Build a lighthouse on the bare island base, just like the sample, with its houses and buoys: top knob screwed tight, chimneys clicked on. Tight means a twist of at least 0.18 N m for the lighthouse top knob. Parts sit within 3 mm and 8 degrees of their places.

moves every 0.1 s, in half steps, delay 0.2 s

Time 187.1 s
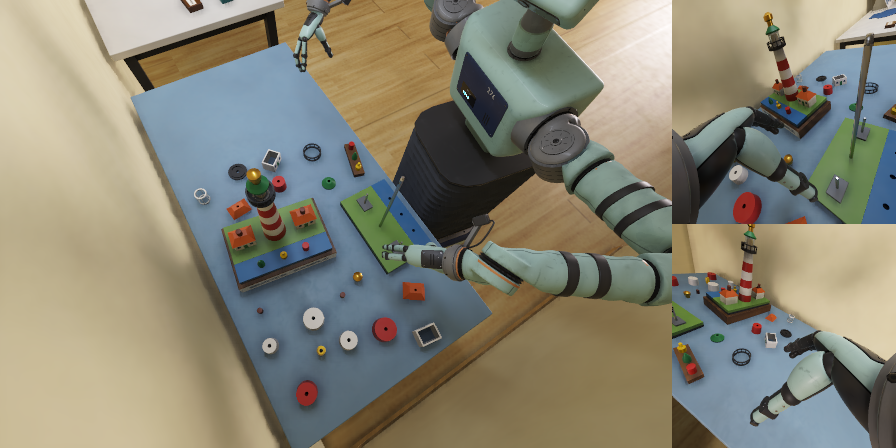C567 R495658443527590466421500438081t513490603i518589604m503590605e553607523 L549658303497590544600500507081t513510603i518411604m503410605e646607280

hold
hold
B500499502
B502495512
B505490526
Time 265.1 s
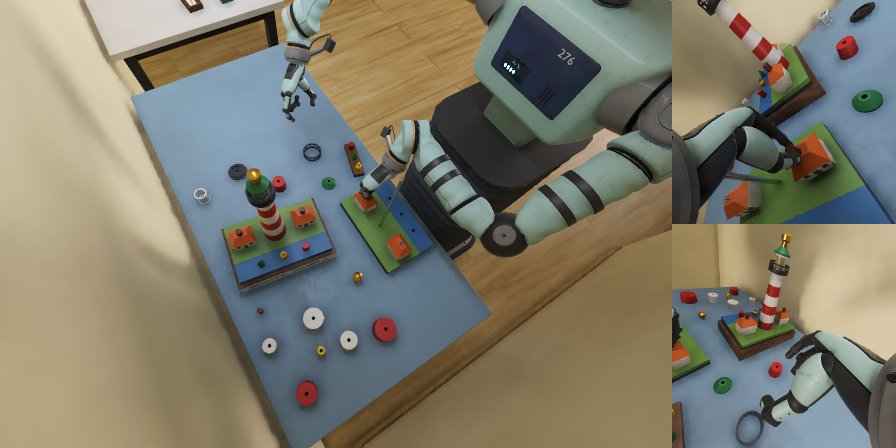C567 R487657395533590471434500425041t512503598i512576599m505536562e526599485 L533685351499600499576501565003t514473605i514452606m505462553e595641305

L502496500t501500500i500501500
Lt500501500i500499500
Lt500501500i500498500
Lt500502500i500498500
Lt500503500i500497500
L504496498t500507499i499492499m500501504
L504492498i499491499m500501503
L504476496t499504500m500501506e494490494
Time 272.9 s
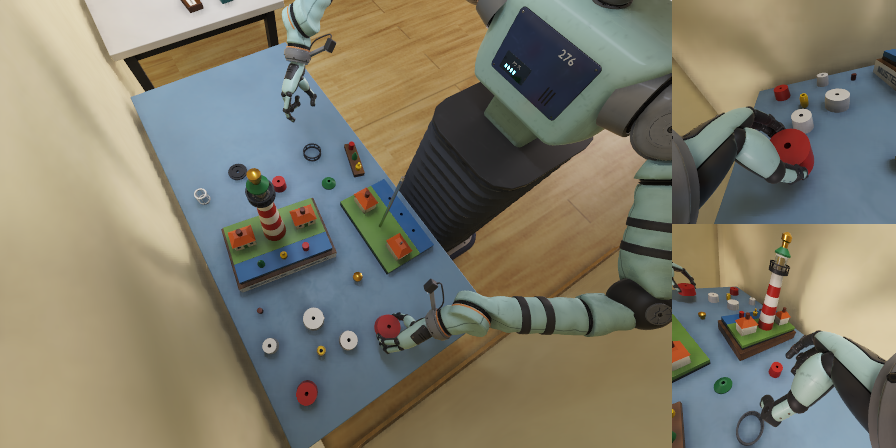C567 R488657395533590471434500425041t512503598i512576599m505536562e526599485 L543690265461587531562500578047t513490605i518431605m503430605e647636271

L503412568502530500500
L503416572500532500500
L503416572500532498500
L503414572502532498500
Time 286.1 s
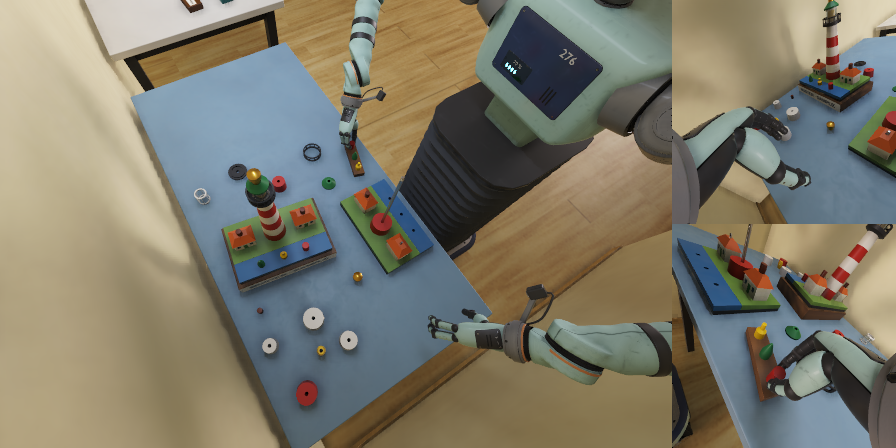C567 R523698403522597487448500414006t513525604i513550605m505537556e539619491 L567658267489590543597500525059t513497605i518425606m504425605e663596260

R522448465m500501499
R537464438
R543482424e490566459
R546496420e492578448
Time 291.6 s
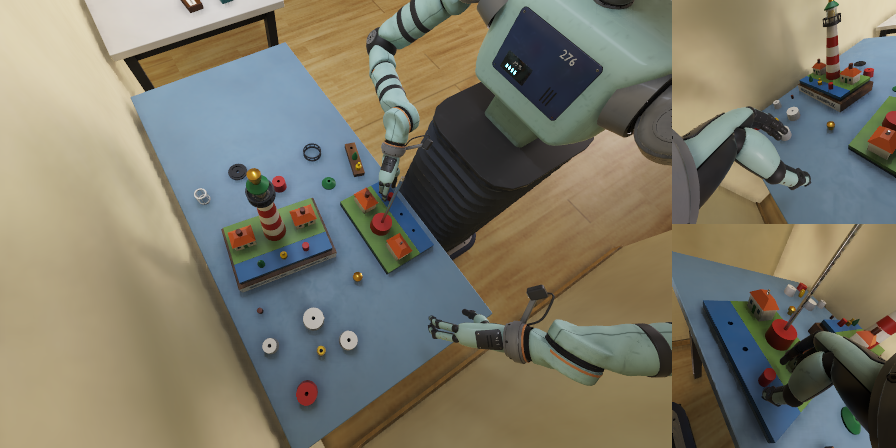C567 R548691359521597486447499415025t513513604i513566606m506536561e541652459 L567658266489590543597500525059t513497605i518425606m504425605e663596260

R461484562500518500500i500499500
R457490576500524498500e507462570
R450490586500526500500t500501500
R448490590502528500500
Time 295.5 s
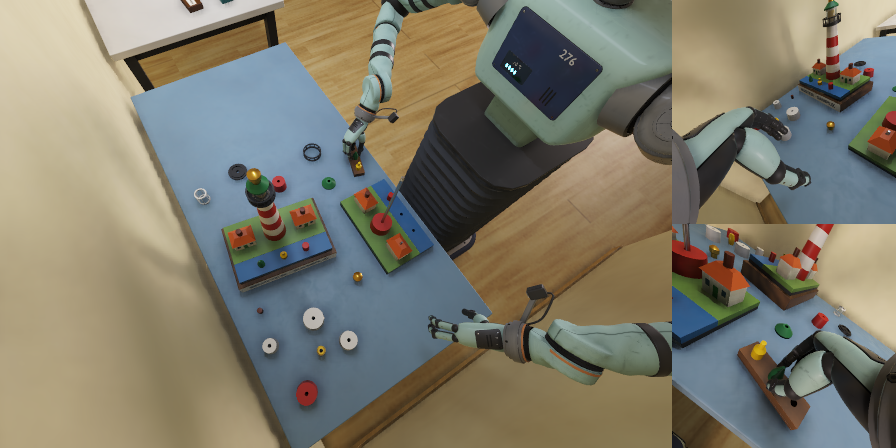C567 R526701394515596478418500443007t513525605i513552606m505537563e553641488 L567658267489590543597500525059t513497605i518425606m504425605e663596260

Ri502489497
Rt501511497m500500497
Rm500500497
Ri501489496
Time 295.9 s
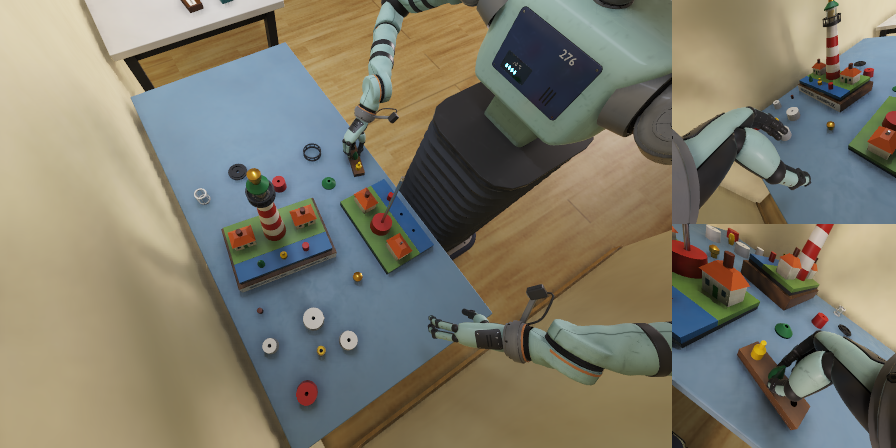C567 R526701394515597478418500443006t513526604i513551605m505537559e553641488 L567658267489590543597500525059t513497605i518425606m504425605e663596260

Rm500500497
R500496500
R500482500e488490501
R502466500m500500498
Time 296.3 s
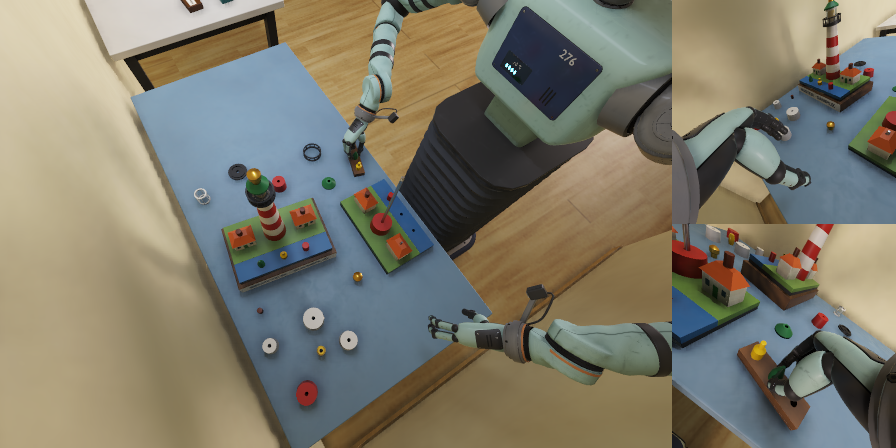C567 R526701394515597478418500443006t513526604i513551605m505537556e553641488 L567658267489590543597500525059t513497605i518425606m504425605e663596260

R504448496
R511438486
R528450463m500501498
R543466436
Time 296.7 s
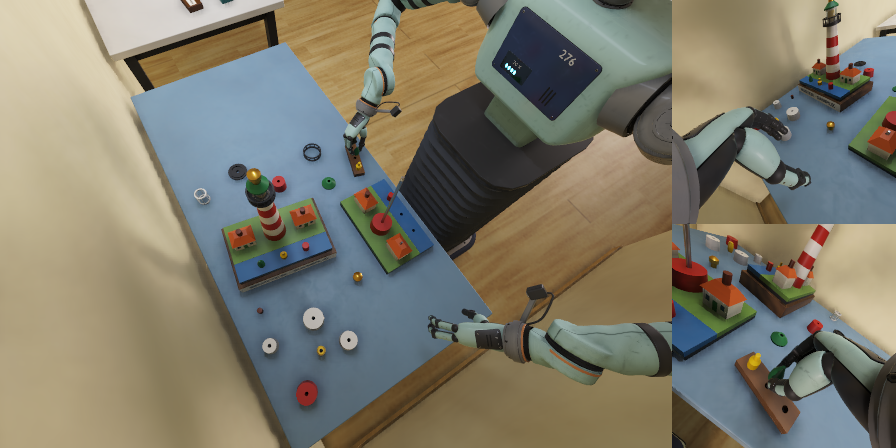C567 R526692393515597478418500443006t513526604i513551605m506537554e550638489 L567658267489590543597500525059t513497605i518425606m504425605e663596260

R552484420
R558498417500498502500
R558502417e520566411
R558502417e522556409
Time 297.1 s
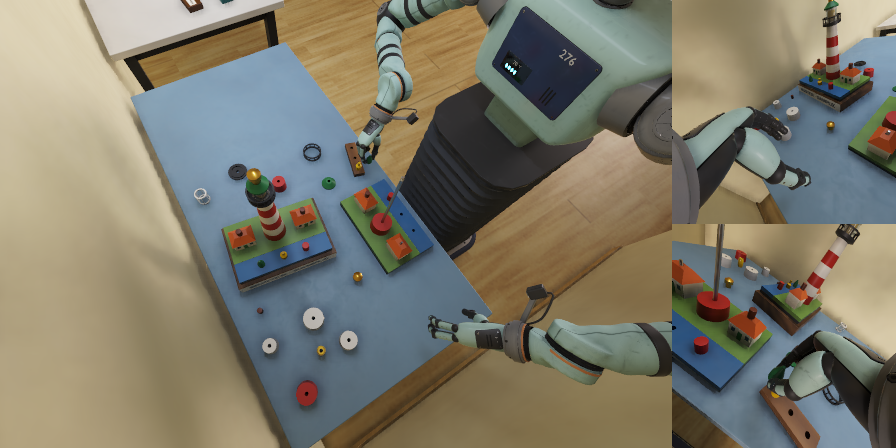C567 R536687378515597479418500443006t513526604i513551605m506538553e550648478 L567658267489590543597500525059t513497605i518425606m504425605e663596260

R554502422e524546413
R549502430e526538421
R543500438498500500500e525530431
R541500442e523522435
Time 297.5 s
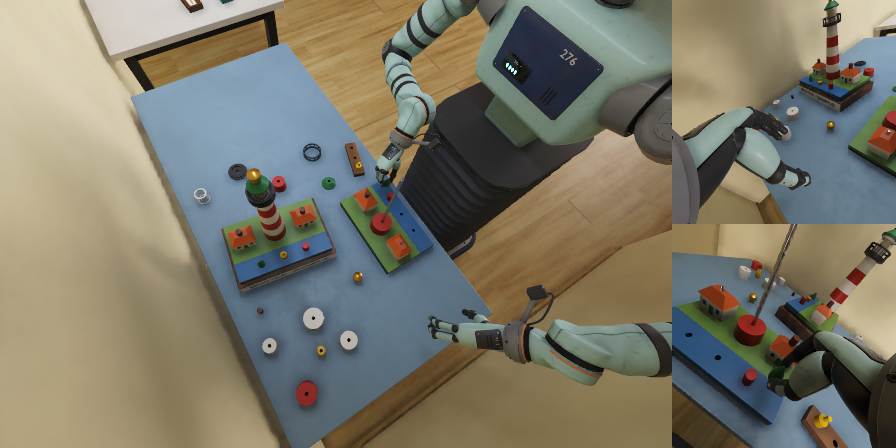C567 R548688360514597479418499443006t513526604i513551605m506538553e556661458 L567658267489590543597500525059t513497605i518425606m504425605e663596260

R545502434e525518427
R551504424e530514419
R549508428e527510425
R543516440498500500500e521504441
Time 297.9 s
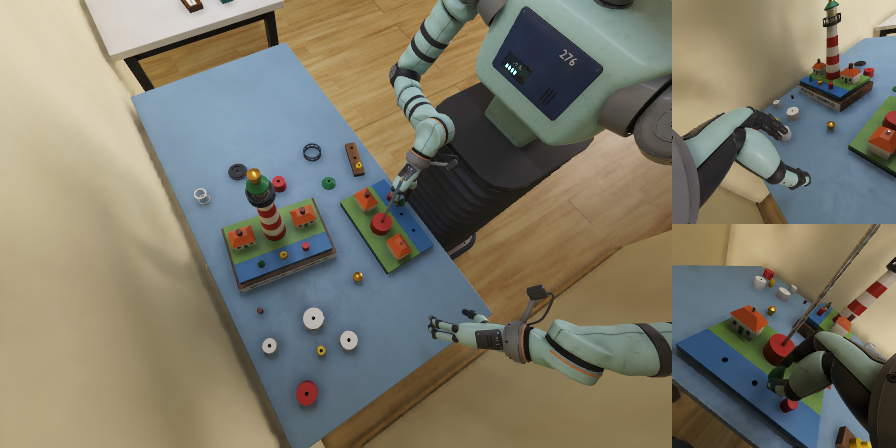C567 R560689343514597478418499443006t513526604i513551605m506538553e563667438 L567658267489590543597500525059t513497605i518425606m504425605e663596260

R526524465e507500468
R511524488
R502514500
R500504502
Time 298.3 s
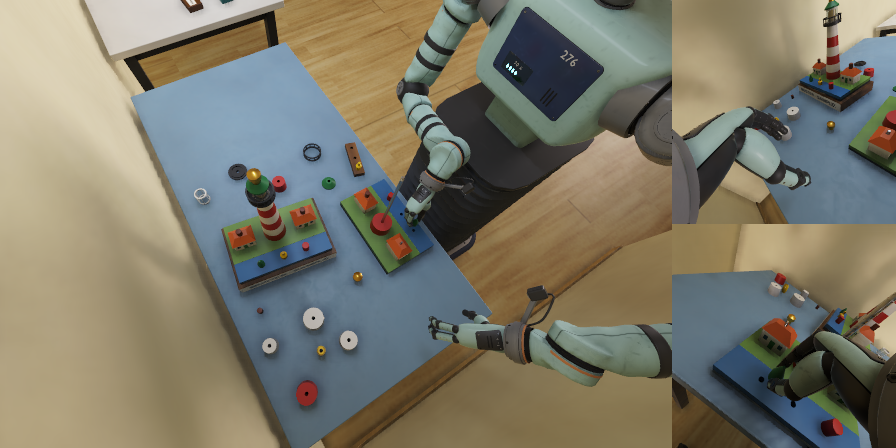C567 R566694334514597478418499443006t513526604i513551605m506538553e566668430 L567658266489590543597500525059t513497605i518425606m504425605e663596260

hold
hold
hold
hold
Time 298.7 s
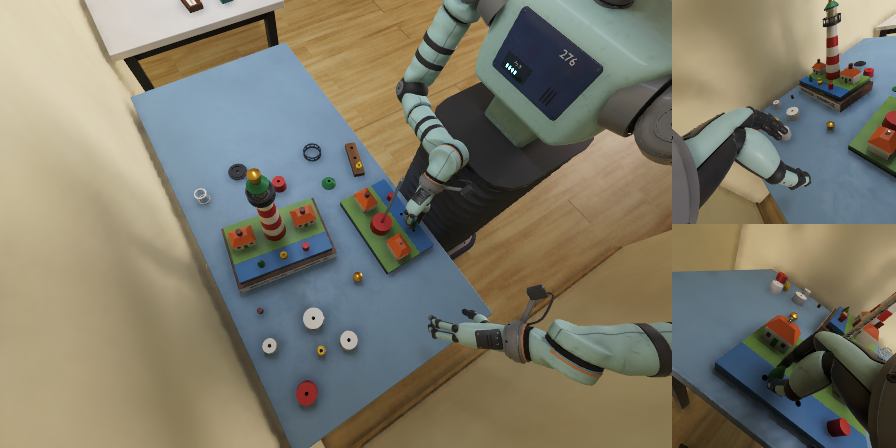C567 R566695334514596478418499443006t513526604i513551605m506538553e566667430 L567658267489590543597500525059t513497605i518425606m504425605e663596260

hold
hold
hold
R500496504
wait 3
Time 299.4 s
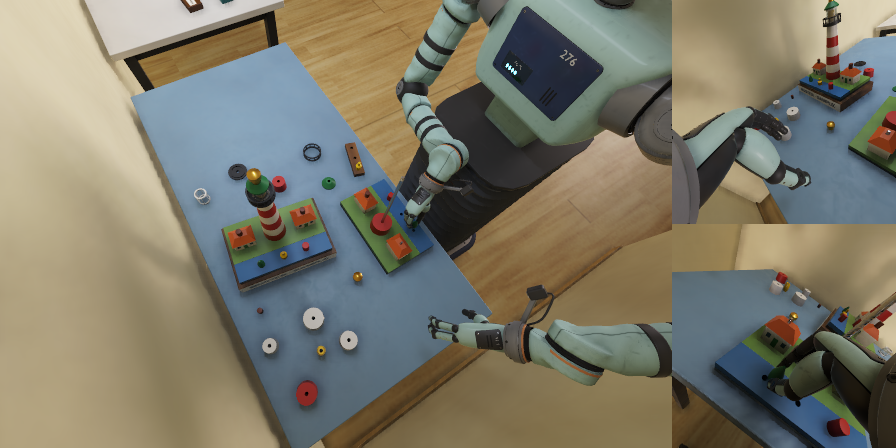C567 R566695334514596478418499443006t513526604i513551605m506538553e566667430 L567658267489590543597500525059t513497605i518425606m504425605e663596260

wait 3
R504500494
R509504486498500500500
R506504490
R502504498
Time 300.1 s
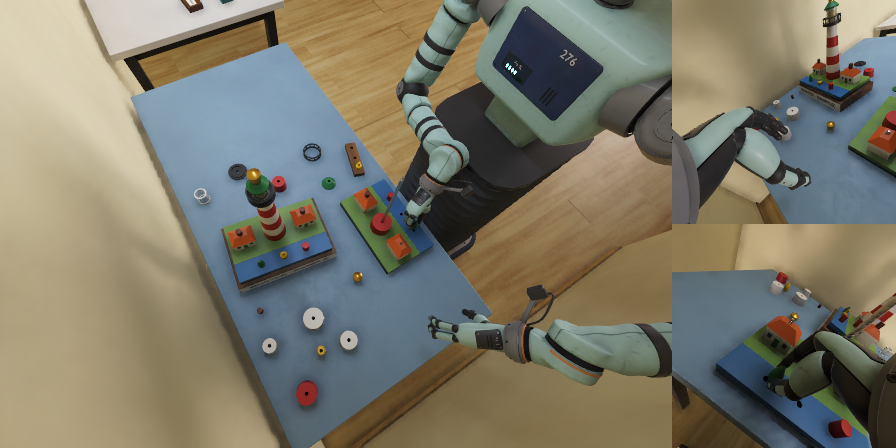C567 R567696332514596477418498443006t513526604i513551605m506538553e567667428 L567658267489590543597500525059t513497605i518425606m504425605e663596260

R502508502
R502510504
R500506504
hold
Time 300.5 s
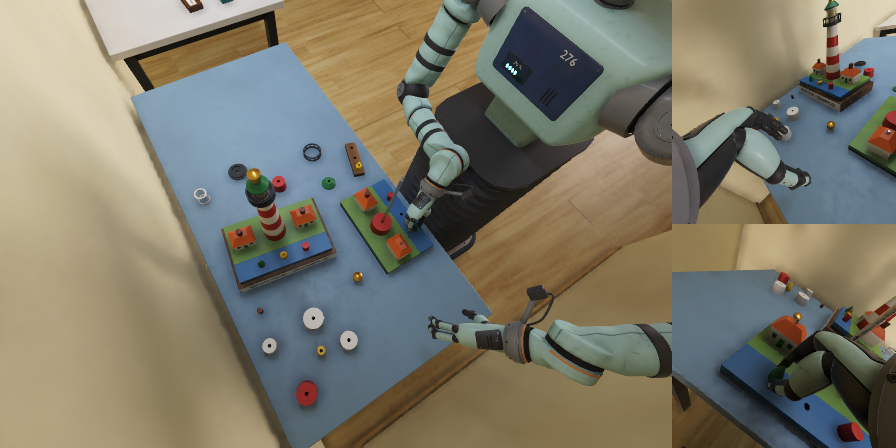C567 R567698331514596477418498443006t513526604i513551605m506538553e566667428 L567658266489590543597500525059t513497605i518425606m504425605e663596260

hold
hold
R502502502
R502508502
hold
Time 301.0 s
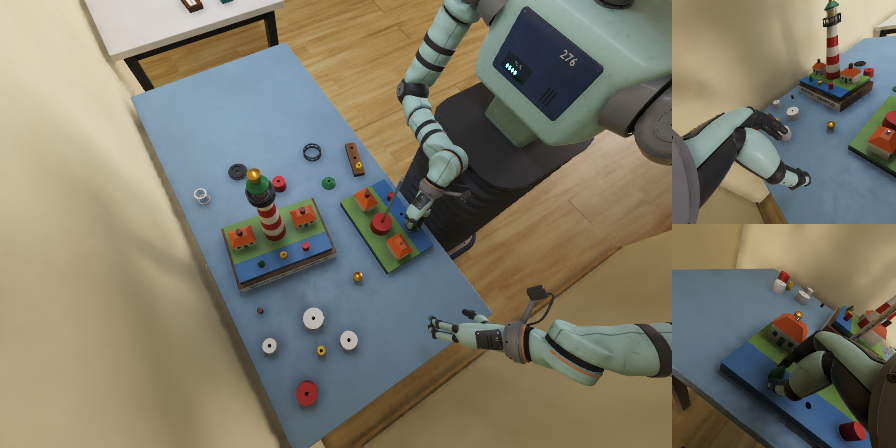C567 R567699332514596477418498443006t513526604i513551605m506538553e566667428 L567658266489590543597500525059t513497605i518425606m504425605e663596260

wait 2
R500500502t500505499i501494499
R500498502t501500500i500500501
Rt500499500i500501500
Rt500498500i500501499
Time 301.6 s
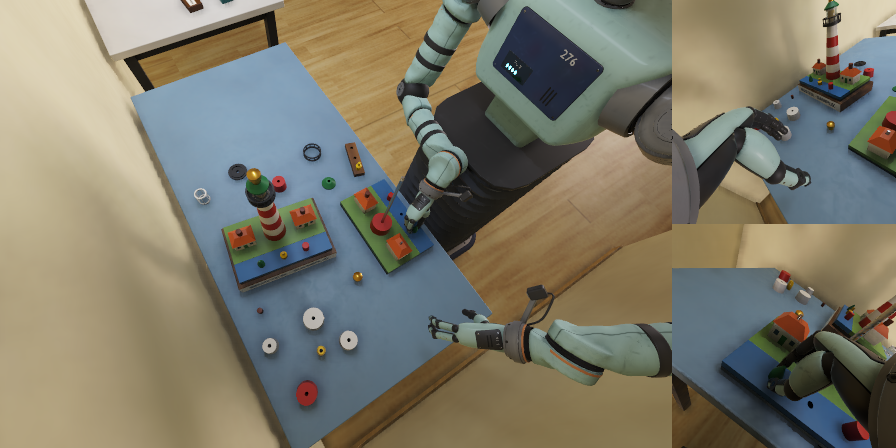C567 R567699332514596477418498443006t513526604i513551605m506538553e566667428 L567658267489590543597500525059t513497605i518425606m504425605e663596260

Rt500498500i500502499
Rt500497500i500503500
Rt500492500i500508500m500499504
R500494502t499490500m500500505
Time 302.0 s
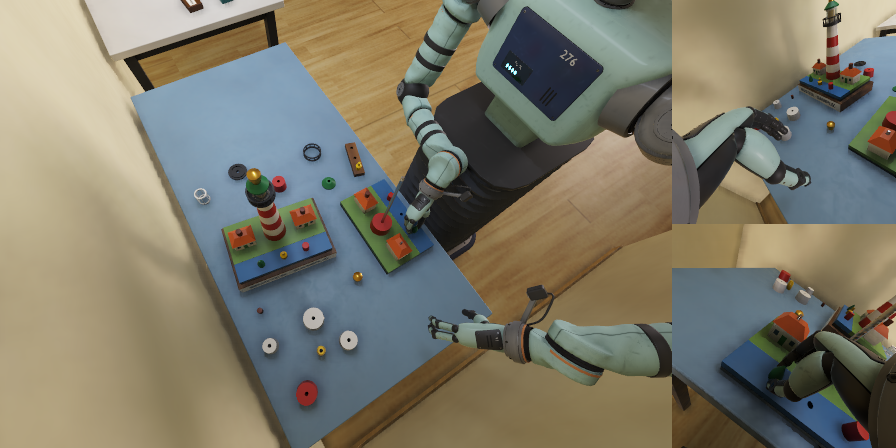C567 R567699331514596477418498443009t514524604i513553605m506538553e566667428 L567658266489590543597500525059t513497605i518425606m504425605e663596260

R498482508t499490500i500505500m500500505
R493466516t499497500m500500505e494500508
R489450522t500501500m500499504e494500510
R483442525i500501500m500499504e500500510
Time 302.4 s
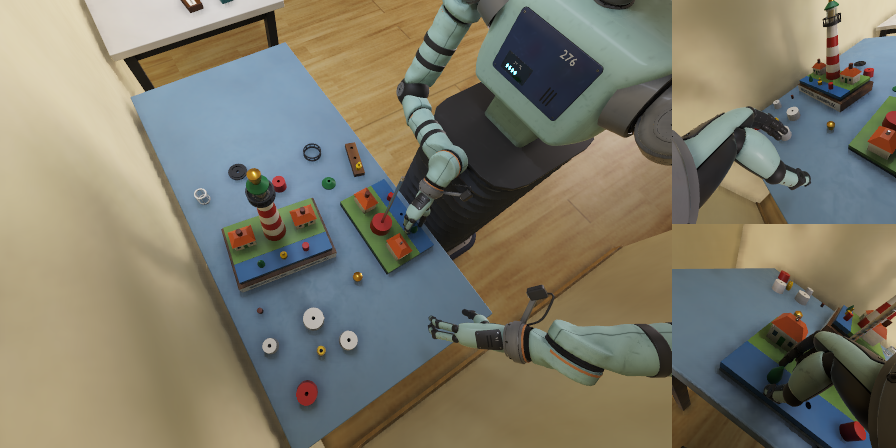C567 R567698332514596477418498443021t513515604i513561605m506537557e567667429 L567658266489590543597500525059t513497605i518425606m504425605e663596260

R472452543504506502500e505502520
R459468560508512504500i500501500e509504532
R449482574510518504500e510504543
R444490582512520505500t500499500i500501500e510502546
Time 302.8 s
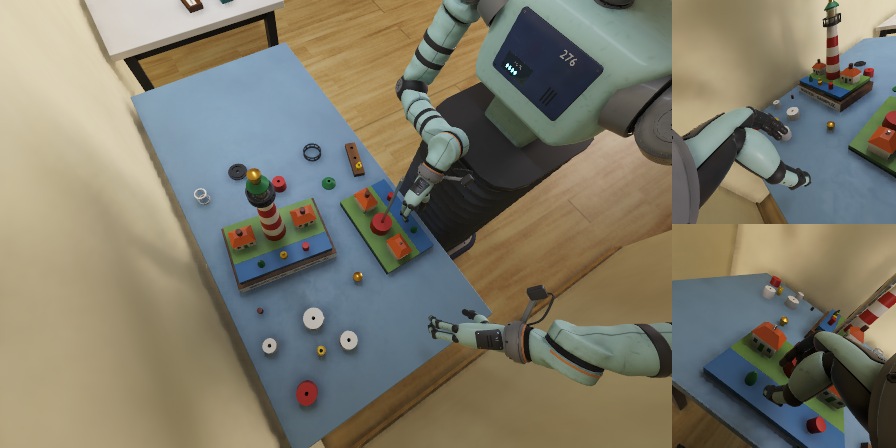C567 R562687338513596477417499444020t513516604i513562605m506536562e566668432 L567658266489590543597500525059t513497605i518425606m504425605e663596260

R444494582514520507500e508500546
R446496580514520507500i500501500e508498542
R448496578512520507500e508498538
R449496576512520505500t500499500i500501500e506498536
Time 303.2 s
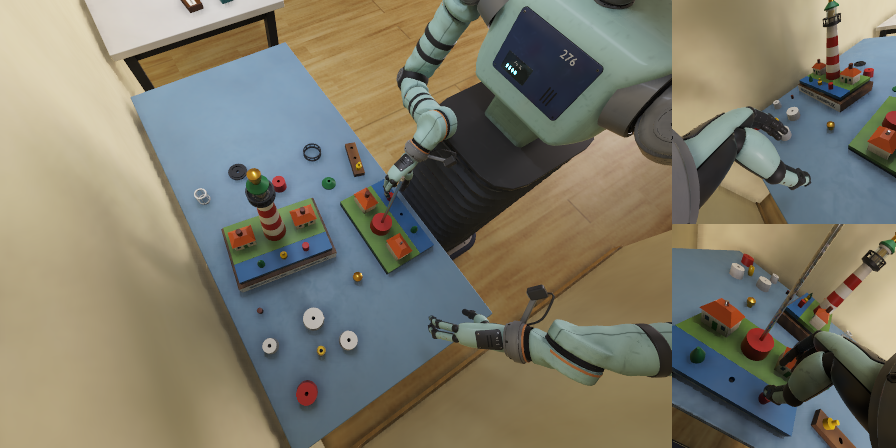C567 R550685355507598484410500456021t513516604i513563605m506536562e568668443 L567658267489590543597500525059t513497605i518425606m504425605e663596260

R444494580514520505500e506496534
R442496581514520505500i500501500e504492536
R449506576514520503500e500490536
R457516562512516503500
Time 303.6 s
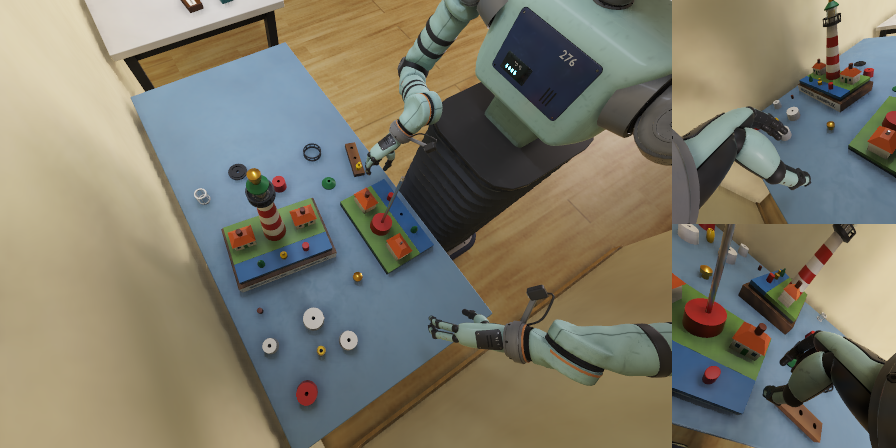C567 R538684372502600492405500470022t513515604i513564605m506536562e569667452 L567658267489590543597500525059t513497605i518425606m504425605e663596260

R474524539508510502500
R489526518
R498516506
hold
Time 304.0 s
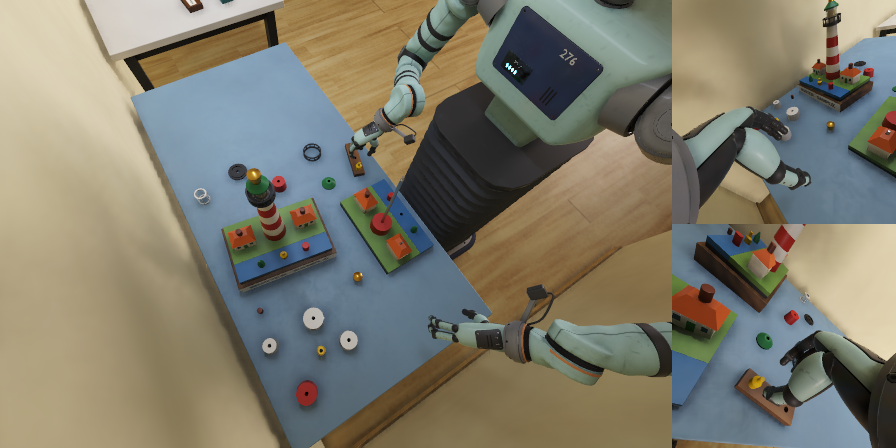C567 R529688385500600500402500481023t513515604i513564605m506536562e568665460 L567658267489590543597500525059t513497605i518425606m504425605e663596260

hold
hold
hold
R502522500
R502544496t500505500i500496500m500500499
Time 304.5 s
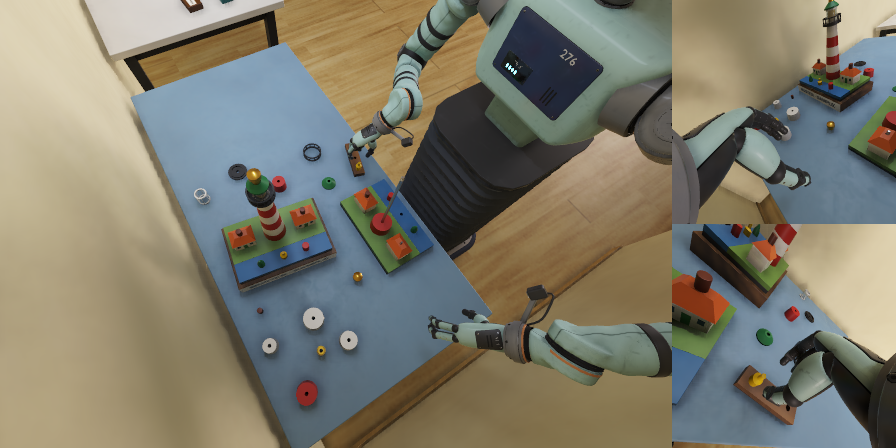C567 R528690385500600500402500481023t513515604i513564605m506536562e568665460 L567658267489590543597500525059t513497605i518425606m504425605e663596260

R502544496t500502500i500498500m499500500e490496506
R502536496t500506500i500494500e490496504
R502522498t500510500i500490500e496498502
R502508502t500503500i500495500e498500500
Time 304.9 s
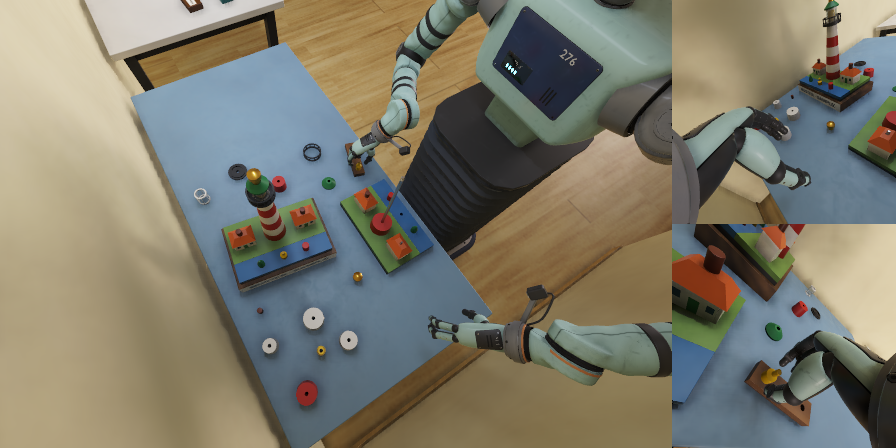C567 R529699384500600500402500481018t513518604i513561605m505536562e567664462 L567658267489590543597500525059t513497605i518425606m504425605e663596260

Rt500504499i500496499m501500499e498500500
Rt500499500i500498500m501500500
Rt500502501i500497501
Ri500497501
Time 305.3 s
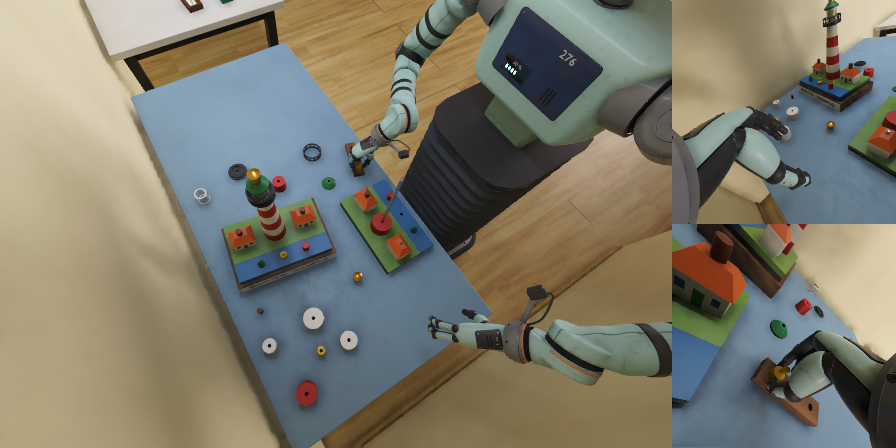C567 R529701384500600500402500481009t513524604i513555605m505536562e567664462 L567658267489590543597500525059t513497605i518425606m504425605e663596260

Rt499503500i500495500
Rt500505500i500498500
Rt500504499i501495499
Rt501508498i502490497m500500499
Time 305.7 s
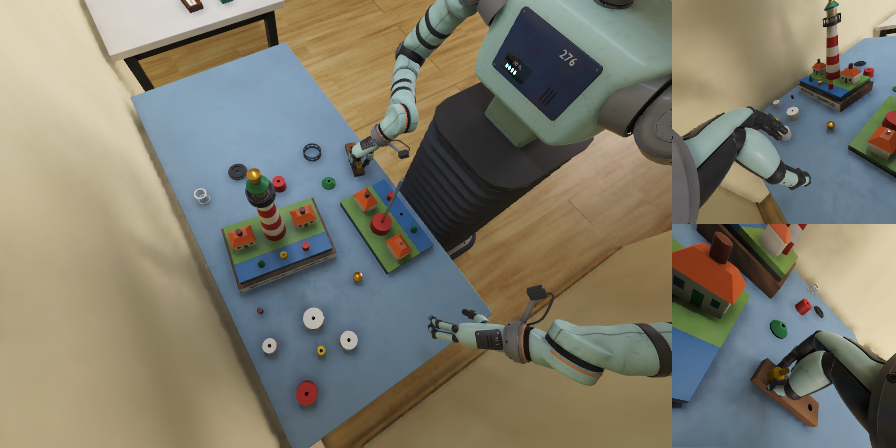C567 R529701384500600500402500481007t513525605i513553606m506536562e567664462 L567658267489590543597500525059t513497605i518425606m504425605e663596260

Rt501512496i502486495m500500497
Rt501513496i502486495
Rt501514496i502486495m500500497
Rm500500497
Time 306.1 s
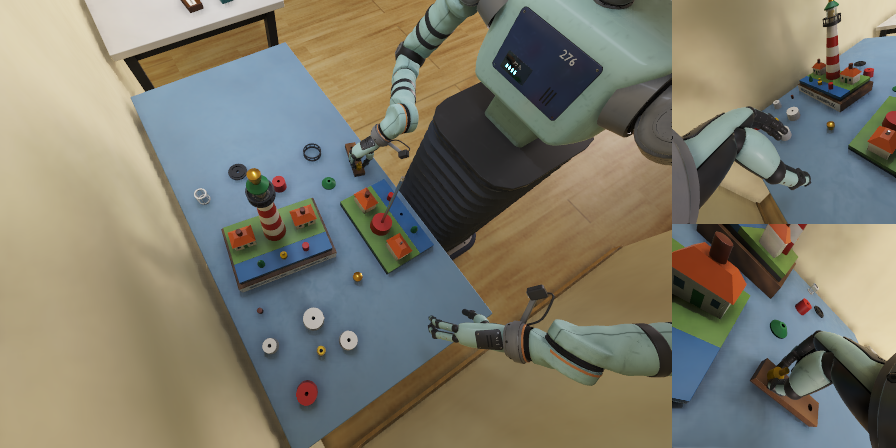C567 R529701384500600500402500481005t513526605i513551606m506536560e567664462 L567658267489590543597500525059t513497605i518425606m504425605e663596260

hold
Rm500500497
R500490502
R500474502
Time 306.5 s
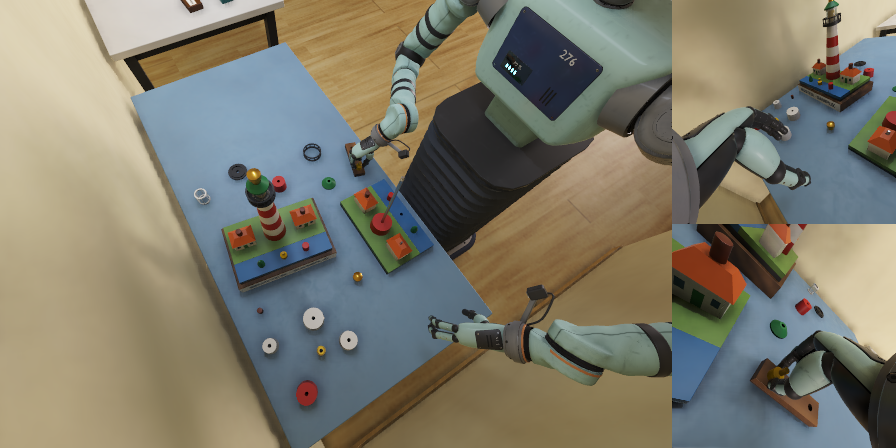C567 R529701384500600500402500481005t513526605i513551606m506536557e567664462 L567658267489590543597500525059t513497605i518425606m504425605e663596260

R502456498t502513496m500500498
R506442496500502500500e511510476
R521444479e518516459
R542460450m500501499e529522431
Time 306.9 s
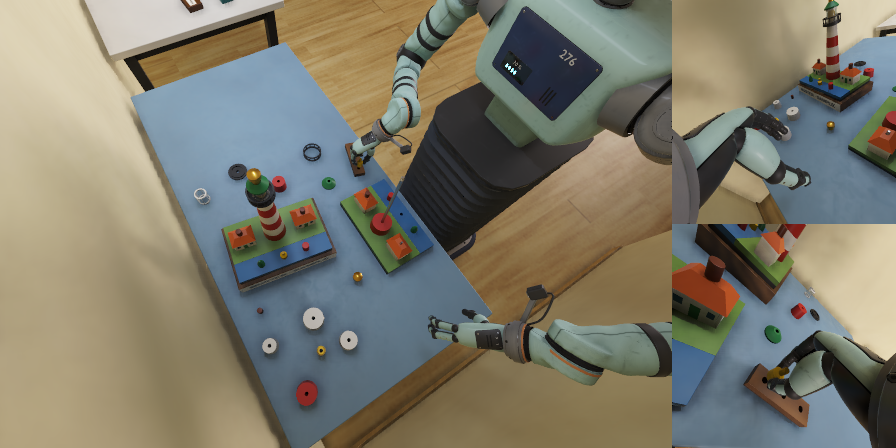C567 R529692383500600500402500482005t513526605i513551606m506536554e569665459 L567658267489590543597500525059t513497605i518425606m504425605e663596260

R557480431e534522419
R562496423e534516419
R561504425e531510427
R557504431500498502500e527504435
